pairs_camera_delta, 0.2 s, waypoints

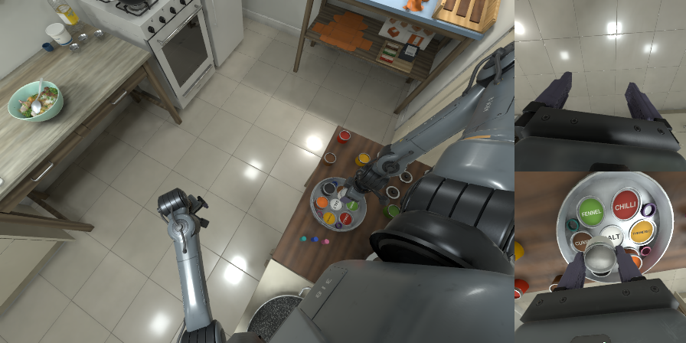R 369 93 840, 0 36 93, -53 79 -31, 53. L -240 166 785, 0 36 93, -69 67 -26, 94. Base. Camera 916, 0 -36 -93

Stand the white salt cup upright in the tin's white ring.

R: position x=-15 y=+21 z=-3 rotation rx=-0.1 ry=-0.1 rz=+0.0 grip=-6 | L: position x=+0 y=+0 z=+0 | base forward=+0 left=+0 turn_left=+0.0
